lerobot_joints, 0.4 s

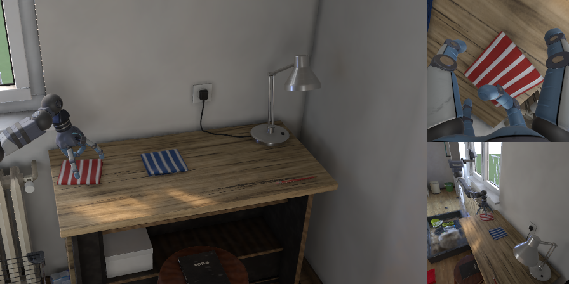R joints 68 48 73 -32 -108 -121, 220 -538 65, -4 -31 -95, 12 94 -32, 42, tips 0 -78 147, 99 0 140, 0 -21 94, -99 0 140. Torso joints 217. Base. Camera -1532 -615 1171, 84 -20 -51, -21 -98 4
{"j1.pos": 67.6, "j2.pos": 48.2, "j3.pos": 73.1, "j4.pos": -31.7, "j5.pos": -107.8, "j6.pos": -121.4, "grip.pos": 28, "thumb_x.pos": 0.0, "thumb_y.pos": -78.4, "thumb_z.pos": 146.7, "index_x.pos": 99.1, "index_y.pos": 0.0, "index_z.pos": 139.8, "middle_x.pos": 0.0, "middle_y.pos": -20.6, "middle_z.pos": 94.0, "ring_x.pos": -99.1, "ring_y.pos": 0.0, "ring_z.pos": 139.8, "t1.pos": 217.2, "forward.pos": 0.0, "left.pos": 0.0, "turn_left.pos": 0.0}

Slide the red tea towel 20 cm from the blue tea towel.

{"j1.pos": 67.6, "j2.pos": 48.2, "j3.pos": 73.4, "j4.pos": -31.4, "j5.pos": -107.9, "j6.pos": -121.7, "grip.pos": 27, "thumb_x.pos": 0.0, "thumb_y.pos": -77.4, "thumb_z.pos": 146.7, "index_x.pos": 99.5, "index_y.pos": 0.0, "index_z.pos": 140.3, "middle_x.pos": 0.0, "middle_y.pos": -20.6, "middle_z.pos": 94.3, "ring_x.pos": -99.5, "ring_y.pos": 0.0, "ring_z.pos": 140.3, "t1.pos": 204.2, "forward.pos": -0.1, "left.pos": -0.1, "turn_left.pos": 0.0}
